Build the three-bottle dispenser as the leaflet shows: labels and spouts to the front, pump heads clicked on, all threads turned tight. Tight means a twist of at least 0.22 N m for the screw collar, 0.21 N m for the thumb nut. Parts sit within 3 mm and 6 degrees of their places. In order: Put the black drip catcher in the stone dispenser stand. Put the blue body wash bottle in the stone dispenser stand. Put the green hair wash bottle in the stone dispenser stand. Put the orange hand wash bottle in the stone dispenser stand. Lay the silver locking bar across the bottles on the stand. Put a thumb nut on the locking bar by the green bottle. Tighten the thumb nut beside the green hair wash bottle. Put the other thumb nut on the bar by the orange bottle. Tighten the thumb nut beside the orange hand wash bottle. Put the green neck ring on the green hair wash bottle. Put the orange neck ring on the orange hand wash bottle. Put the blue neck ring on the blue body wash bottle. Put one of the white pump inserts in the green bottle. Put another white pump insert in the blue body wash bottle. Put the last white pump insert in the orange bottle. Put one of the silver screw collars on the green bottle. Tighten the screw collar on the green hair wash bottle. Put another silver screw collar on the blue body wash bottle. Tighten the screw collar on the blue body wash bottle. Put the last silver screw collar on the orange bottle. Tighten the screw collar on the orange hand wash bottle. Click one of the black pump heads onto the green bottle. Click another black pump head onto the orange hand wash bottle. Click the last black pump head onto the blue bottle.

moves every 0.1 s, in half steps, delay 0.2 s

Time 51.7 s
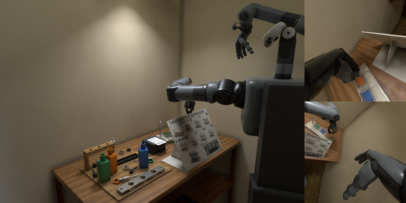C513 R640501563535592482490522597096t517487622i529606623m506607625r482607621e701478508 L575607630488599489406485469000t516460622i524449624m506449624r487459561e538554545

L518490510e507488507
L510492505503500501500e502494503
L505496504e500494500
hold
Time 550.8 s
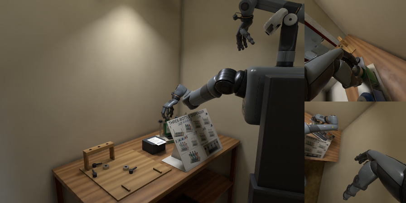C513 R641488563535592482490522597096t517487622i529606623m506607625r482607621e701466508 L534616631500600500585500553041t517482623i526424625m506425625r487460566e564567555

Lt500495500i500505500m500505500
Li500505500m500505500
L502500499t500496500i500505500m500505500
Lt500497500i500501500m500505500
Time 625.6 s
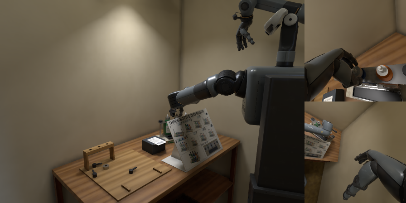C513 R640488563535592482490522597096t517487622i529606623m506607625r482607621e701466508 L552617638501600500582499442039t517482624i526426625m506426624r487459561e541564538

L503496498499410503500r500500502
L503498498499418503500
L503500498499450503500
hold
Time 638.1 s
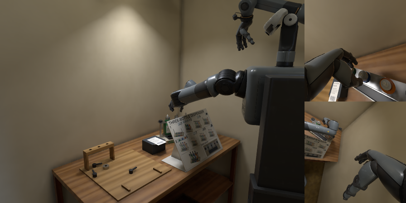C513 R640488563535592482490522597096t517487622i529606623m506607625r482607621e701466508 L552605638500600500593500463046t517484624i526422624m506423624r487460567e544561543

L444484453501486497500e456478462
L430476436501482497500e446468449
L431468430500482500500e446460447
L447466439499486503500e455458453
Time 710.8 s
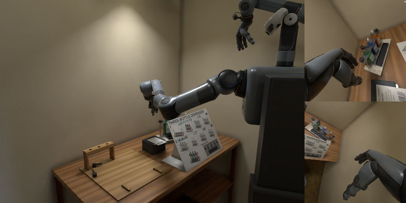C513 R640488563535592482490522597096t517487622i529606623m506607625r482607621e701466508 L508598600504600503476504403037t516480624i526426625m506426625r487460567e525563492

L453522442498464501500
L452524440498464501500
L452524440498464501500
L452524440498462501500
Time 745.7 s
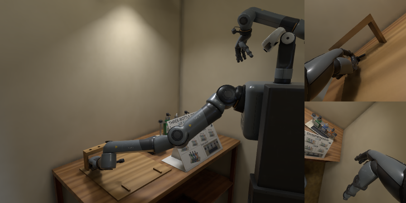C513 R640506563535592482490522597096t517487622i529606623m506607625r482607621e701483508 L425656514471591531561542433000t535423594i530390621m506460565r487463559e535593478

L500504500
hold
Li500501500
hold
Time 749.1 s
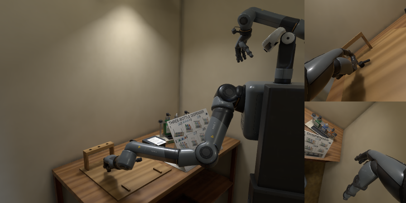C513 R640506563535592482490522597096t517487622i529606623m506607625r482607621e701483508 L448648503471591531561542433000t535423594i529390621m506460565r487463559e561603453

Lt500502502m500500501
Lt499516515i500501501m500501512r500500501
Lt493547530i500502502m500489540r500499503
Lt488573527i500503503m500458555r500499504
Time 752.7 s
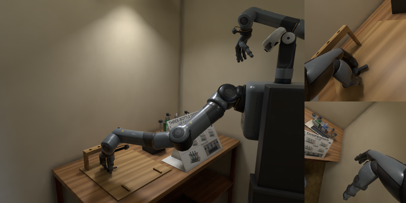C513 R641506563535592482490522597096t517487622i529606623m506607625r482607621e701483508 L443653516499600501549501413037t517479623i526427624m506426624r487460567e536590468

L500502500t500496500i500504500m500504500
L500496500t500490500i499509500m500510500
L499492498t500495500i499505500m500505500
Lt500496500r500499499
Lt500491498i500503499m500503499r500500497
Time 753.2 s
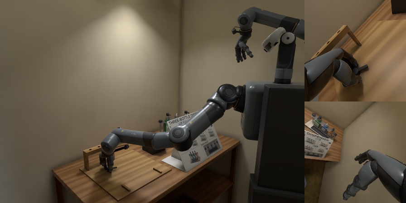C513 R640506563535592482490522597096t517487622i529606623m506607625r482607621e701483508 L443653516500600500549500413025t517474623i525432624m506433624r487460567e536590467

L503498501t500498500i500504500m500504500r500499500
Lt500498501r500500501
Lt500502500i500499500m500499500
Lt501495498i500500499m500500499r500500499
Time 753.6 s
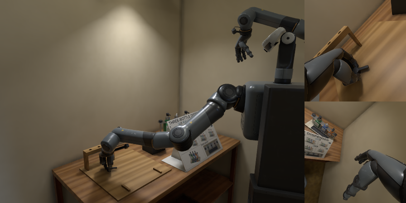C513 R640506563535592482490522597096t517487622i529606623m506607625r482607621e701483508 L443652516500600500549500413018t517470623i525434624m506436624r487460566e536590467

Lt501490497i500502499m500503499r500500497
Lt501490498i500505499m500504499
Li500506499m500504499r500500497
Lt500496499i500505499m500503499r500500497
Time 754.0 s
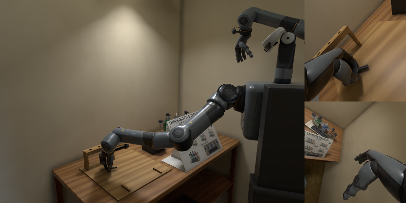C513 R640506563535592482490522597096t517487622i529606623m506607625r482607621e701483508 L443652516500600500549500413016t517467622i525434624m506436624r487460565e536590467

L500498500r500500497
L500496500r500500497
L500486500t501494498r500500497
L500468500500502500500
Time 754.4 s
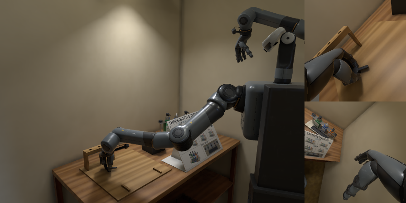C513 R640506563535592482490522597096t517487622i529606623m506607625r482607621e701483508 L443652516500600500549500413016t517468623i525435624m506437624r487460561e536590467

L513454513500510500500r500499498
L534448538500518500500
L552450559500522500500
L561454568500524500500t501492498i500505499m500504499r500499499e502492482
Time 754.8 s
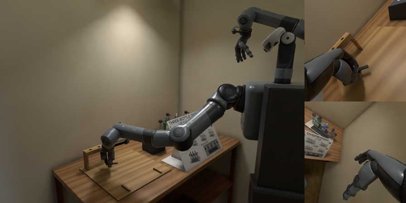C513 R640506563535592482490522597096t517487622i529606623m506607625r482607621e701483508 L445645518500600500544500410016t517468622i525435624m506437624r487459558e536588464

L564458573502524499500t501491498i500506499
L565462575501526497500t501490498m500505499r500499499
L565462575499526498500
L566464576500526500500i499507498m500505498
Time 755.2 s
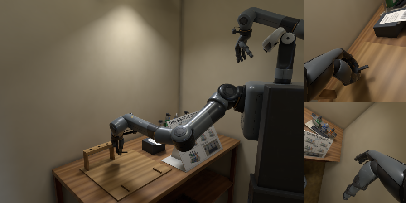C513 R640506563535592482490522597096t517487622i529606623m506607625r482607621e701483508 L459635534499600500528500404015t517468623i525435624m506437624r487458557e537587460

L566464576502526499500t501491498i500506499
L567464574502524499500t501493498m500504499
L567464574502524499500i500505499m500503499
L565464575500526500500
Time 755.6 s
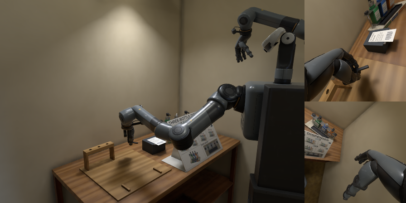C513 R640506563535592482490522597096t517487622i529606623m506607625r482607621e701483508 L474627551500600500508500400015t517468623i525435625m506438624r486457557e535586463

L566464576500526500500
L565464575502524499500
L565464575501526497500
L565464575499526498500
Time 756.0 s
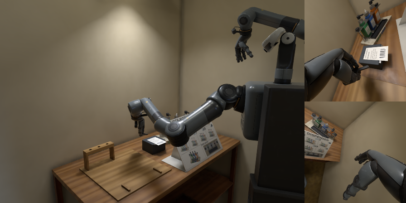C513 R640506563535592482490522597096t517487622i529606623m506607625r482607621e701483508 L489619567499600500489500401016t517468623i525435625m506438624r486457556e532585469

L566464576500524500500
L566464576502524499500
L568464575502526499500e481478560
L567464574500526500500
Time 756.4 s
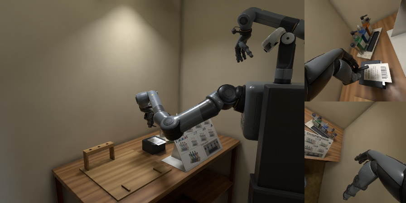C513 R640506563535592482490522597096t517487622i529606623m506607625r482607621e701483508 L503612584500600500470500405016t517468623i525435625m506438624r486457556e527583480

L568464575500524500500
L566464576502524499500
L568464575502526499500
L567466574503526501500t501491497m500504498
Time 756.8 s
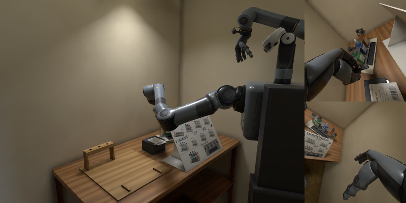C513 R640506563535592482490522597096t517487622i529606623m506607625r482607621e701483508 L519604600500600499452500412016t517468623i525435625m506438624r486457556e524578495

L568466575503524501500t501489497i500506498
L569468577500524500500m500505498
L570474579500526500500
L570480579502526499500
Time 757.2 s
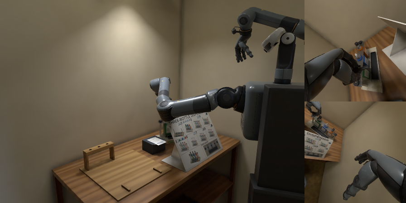C513 R640506563535592483490522597096t517487622i529606623m506607625r482607621e701483508 L533597617500600499436500423015t517468623i525435625m506438624r486457556e524571513

L567498574502524499500
L559524562502524499500
L543544544503520501500
L521550522503514501500
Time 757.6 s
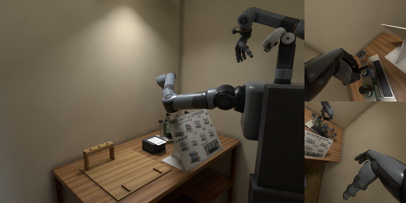C513 R640506563535592482490522597096t517487622i529606623m506607625r482607621e701483508 L548595633500600499422499437015t517468623i525435624m506438624r486457556e531566533

L505538504502506499500
L501518497t501491498m500504499
Lt501493498i500504499m500503499
L502500499
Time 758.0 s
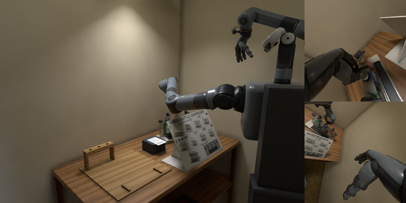C513 R640506563535592482490522597096t517487622i529606623m506607625r482607621e701483508 L552604638500600499417500444015t517468623i525435624m506438624r486457556e537569541

hold
hold
L501506502495500492500
L499512503492500484500t502488497i500507498m500505498
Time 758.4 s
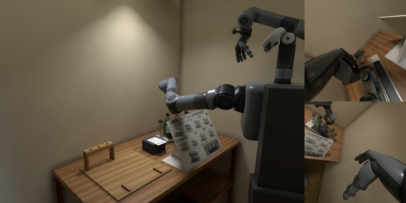C513 R640506563535592482490522597096t517487622i529606623m506607625r482607621e701483508 L552604637500600500417500444015t517468623i525435624m506438624r486457556e537570540

L499516503494500487500t502483495i499509497m500507497
L500516500
L502510499t502483495i499510497m500508497
L503508501t502481494i499511497m500509497
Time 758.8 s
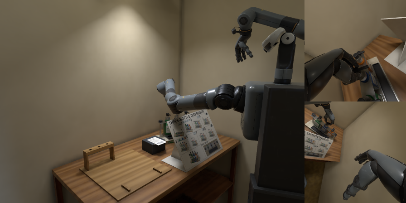C513 R640506563535592482490522597096t517487622i529606623m506607625r482607621e701483508 L552607638509600496418505444014t517467623i525436624m506438624r486457556e540570543

L502510503t503478492i499512496m500510496
Lt503476490i499514495m500511495
hold
Lt503476491i499513496
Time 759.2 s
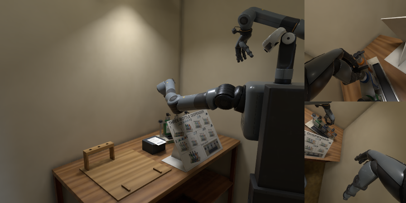C513 R640506562535592483490522597096t517487622i529606623m506607625r482607621e701483508 L552607638509600496418505444013t517467623i525436624m506439624r486457556e540570543

hold
hold
L500510500
hold
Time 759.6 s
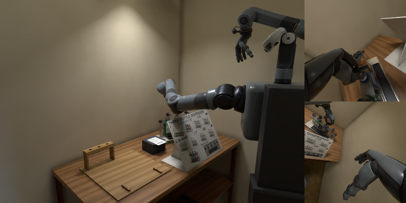C513 R640506562535592483490522597096t517487622i529606623m506607625r482607621e701483508 L552607638509600496418505444013t517467623i525436624m506439623r486457556e540570543

L500508500
L500502500
L500496500
L500494496
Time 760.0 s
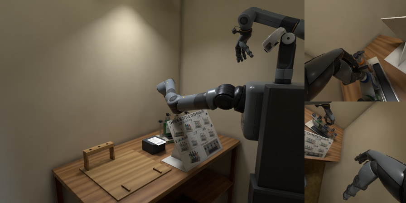C513 R640506563535592482490522597096t517487622i529606623m506607625r482607621e701483508 L552607638508600496418505444013t517467623i525436624m506439623r486457556e540570543

L497496492t503483494i499510497m500507497
L497502492t503484495
L498504497
L499506498
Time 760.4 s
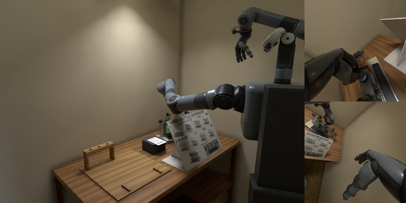C513 R640506563535592482490522597096t517487622i529606623m506607625r482607621e701483508 L552607637508600496417504444014t517467623i525436624m506439623r486457556e539570542

L500508500
L500508500t502482494
L500510500t502479493i499512497m500508497
Lt502477491i499513496m500509496
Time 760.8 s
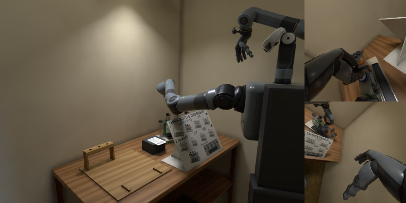C513 R641506563535592482490522597096t517487622i529606623m506607625r482607621e701483508 L552607637509600496417505444014t517468623i525436624m506439623r486457556e539571542

Lt503476491i499514496m500510496
Li499514495
hold
L500508500
L500502500
L498496501
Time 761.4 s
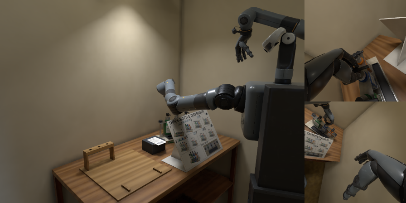C513 R641506563535592482490522597096t517487622i529606623m506607625r482607621e701483508 L552607637509600496418505444013t517467623i525436624m506439623r486457556e539571542

L499496503
L500496504497502499500t502482494i499510497m500507497
L502500503t502483494
L502506503
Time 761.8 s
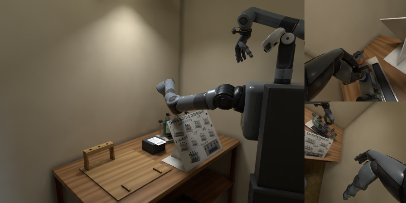C513 R640506563535592482490522597096t517487622i529606623m506607625r482607621e701483508 L551607637509600495417504444013t517467623i525436624m506439623r486457556e539571542

L500508500
L500508500
Lt503480493i499511496
L500506500t503478492i499512496m500509496
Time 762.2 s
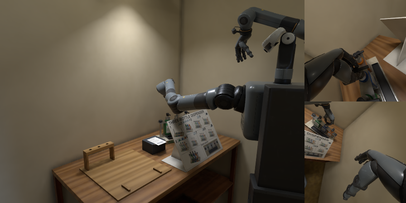C513 R640506563535592482490522597096t517487622i529606623m506607625r482607621e701483508 L552607638509599495417504444014t517467623i525436624m506439623r486457556e540570544

L501506502t503476491i499514496m500510496
hold
L501506502
hold
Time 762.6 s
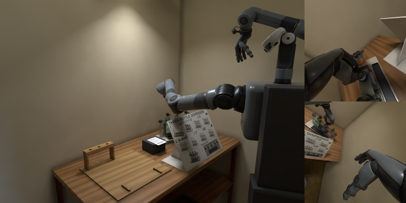C513 R640506563535592482490522597096t517487622i529606623m506607625r482607621e701483508 L552608638509599495417504444013t517467623i525436624m506439623r486457556e541570544

hold
L501512502
L500516500
L500520500
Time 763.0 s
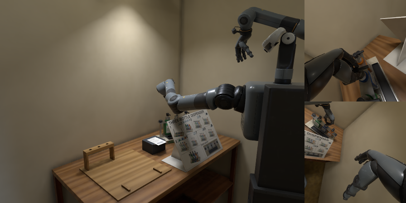C513 R640506563535592482490522597096t517487622i529606623m506607625r482607621e701483508 L552608638509599495417504444013t517467623i525436625m506439623r486457556e541570544

L500524500
L500526500
L500530500
hold
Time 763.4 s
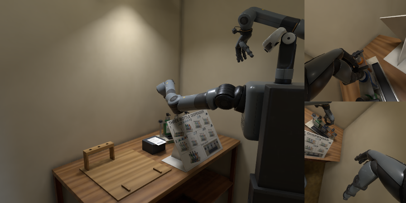C513 R641506562535592483490522597096t517487622i529606623m506607625r482607621e701483508 L552609638509600495417505444013t516467623i525436625m506439623r486457556e541571544

hold
hold
hold
L498514501
L498506501
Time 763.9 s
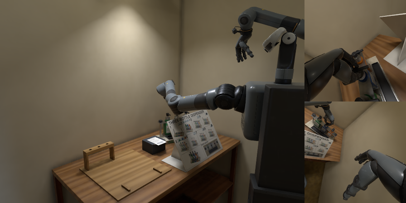C513 R641506562535592483490522597096t517487622i529606623m506607625r482607621e701483508 L552609638509600496417505444013t516467623i525437625m506439623r486457556e541571544

L500498500e494492499
L500492500
L500492500
Lt503478492i499512496m500509496
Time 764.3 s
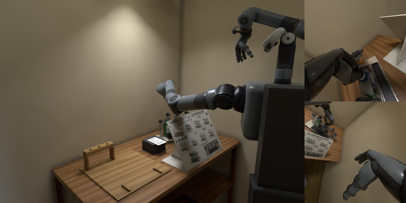C513 R640506563535592482490522597096t517487622i529606623m506607625r482607621e701483508 L552609638509599494417504444013t516467623i525436625m506439623r486457556e540571544

Lt503475490i499513495m500510495
hold
Lt503481494i499510497m500508497
L500496500t501493498i500503499m500503499
Lt500501500i500499500m500499500
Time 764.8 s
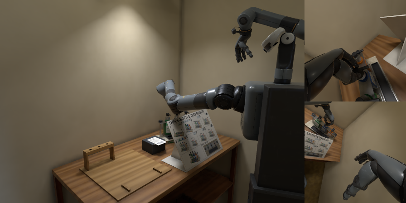C513 R640506563535592482490522597096t517487622i529606623m506607625r482607621e701483508 L552609638509599494417504444013t516467623i525436624m506439624r486457556e540570543

L502498499t500501500i500499500m500499500
Lt500502500i500499500m500498500
Lt500502500i500498500m500498500
Lt500506500i501495500m500494500r500501502
L499492498t500507500i501494500m500493500r500501505
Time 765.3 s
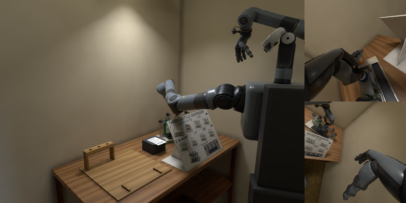C513 R640506563535592482490522597096t517487622i529606623m506607625r482607621e701483508 L552609638509599495417504444018t516470623i525434625m506437624r486457556e540570544

L500484500i500496500r500502506
L502478499i500499500r500502506
L502474499r500501505
L500478500
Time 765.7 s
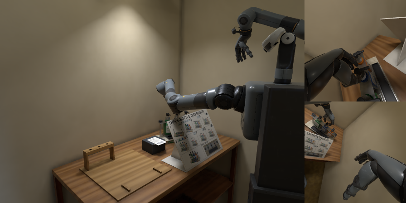C513 R640506563535592482490522597096t517487622i529606623m506607625r482607621e701483508 L551607638509599494417504444031t516477623i526428625m506430624r487459561e540569544

L500482500r500500502
Lr500500501
hold
L499500498
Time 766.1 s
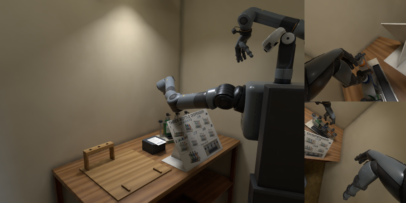C513 R640506563535592482490522597096t517487622i529606623m506607625r482607621e701483508 L552602638509599494417504444032t516478623i526428625m506429624r487460566e540568544

hold
L500496500t501503500i500497500m500497500
L500476500t501509500i501492500m500491500
L500452500t500514500i501487500m500486500
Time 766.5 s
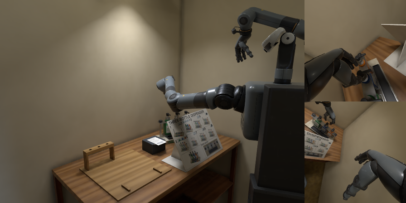C513 R640506563535592482490522597096t517487622i529606623m506607625r482607621e701483508 L552602638509599494417504444032t516478623i526428625m506429624r487460566e540568544

L500434504t500516500i501485500m500485500
L501428509t500511500
L499440510
L499456510m500498500
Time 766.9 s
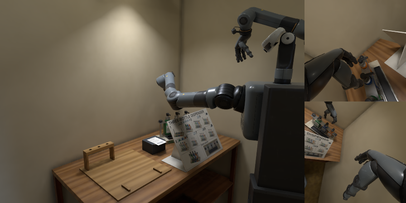C513 R640506563535592482490522597096t517487622i529606623m506607625r482607621e701483508 L551593638509599495417504444059t517491624i527415625m506415624r487460566e540564545

L500478507
L501492502
hold
hold
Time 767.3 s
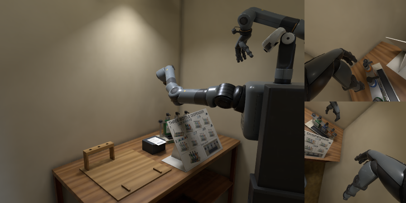C513 R640506563535592482490522597096t517487622i529606623m506607625r482607621e701483508 L551583640509599494417504444070t517497623i527410625m506410624r487460566e542559549

hold
L500500500
hold
hold
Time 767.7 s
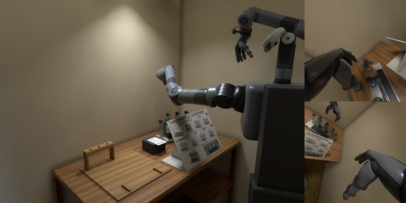C513 R640506563535592482490522597096t517487622i529606623m506607625r482607621e701483508 L551583640509599494417504444070t517497623i527410625m506410624r487460566e542559549

hold
hold
hold
hold
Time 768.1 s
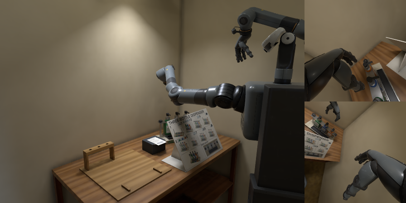C513 R640506563535592482490522597096t517487622i529606623m506607625r482607621e701483508 L551583640509599494417504444070t517497623i527410625m506410624r487460566e542559549

hold
hold
hold
hold
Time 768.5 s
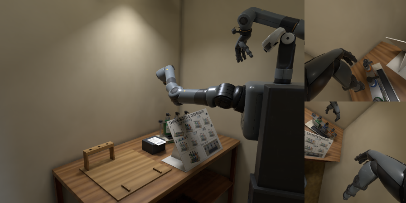C513 R640506563535592482490522597096t517487622i529606623m506607625r482607621e701483508 L551583640509599494417504444070t517497623i527410625m506410624r487460566e542559549

done
